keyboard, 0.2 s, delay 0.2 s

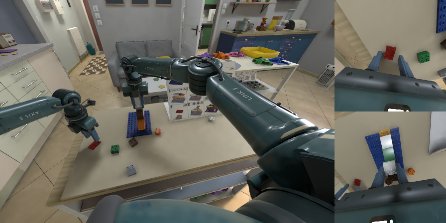R -146 373 488, -1 100 -1, 98 2 18, 30. L -343 442 345, 1 100 0, 93 -1 -37, 45. Base. Head -23 40. Camera 505, 0 64 76, 100 0 0

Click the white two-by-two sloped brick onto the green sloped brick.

R> d1 f5 s2 x29
